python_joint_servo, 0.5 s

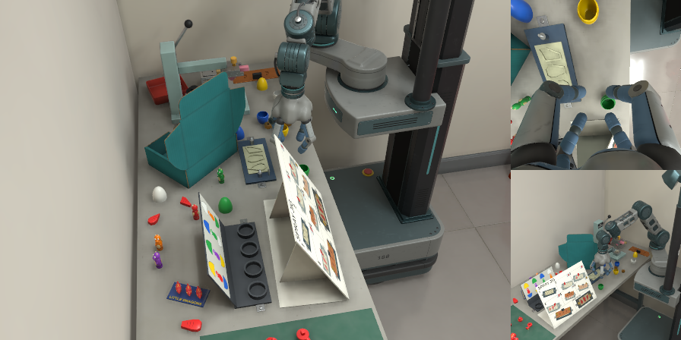R joints 52 -116 28 94 2 56 -63, 352 250 99, 3 2 -100, -58 81 0, 53, tips 0 -36 158, 36 0 158, 0 36 158, -36 0 158. Torso joints 485. Base. Camera 621 1352 1026, -11 -73 -67, -98 19 -4
arm.servo_j([0.909, -2.032, 0.495, 1.634, 0.029, 0.983, -1.095])
arm.gripper.move(0.053)
arm.move_thumb(0.000, -0.036, 0.158)
arm.move_index(0.036, 0.000, 0.158)
arm.move_middle(0.000, 0.036, 0.158)
arm.move_ring(-0.036, 0.000, 0.158)
torso.move(0.485)
base.move(0.000, 0.000, 0.000)

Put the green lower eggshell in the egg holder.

arm.servo_j([0.830, -2.020, 0.600, 1.575, 0.004, 0.966, -1.006])
arm.move_ring(-0.037, 0.000, 0.158)
